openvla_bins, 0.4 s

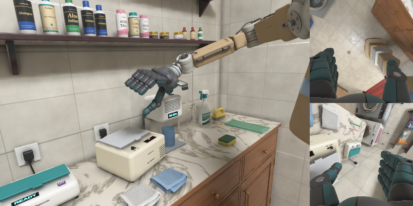R -51 -19 745, -72 61 -34, -24 -68 -69, 120, tips 0 -76 181, 43 69 184, 14 69 184, -14 69 184, -43 69 184. L 92 61 -53, 6 97 22, 9 -23 97, 156, tips 0 97 180, 43 -93 183, 14 -93 183, -14 -93 183, -43 -93 183. Camera 1339, -5 -97 -23

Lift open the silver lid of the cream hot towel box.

137 150 130 108 195 152 145 128 137 128 128 118 128 128 118 128 128 118 128 128 118 128 128 128 127 128 128 128 255 128 128 128 128 128 128 128 128 128 128 128 128 128 128 128
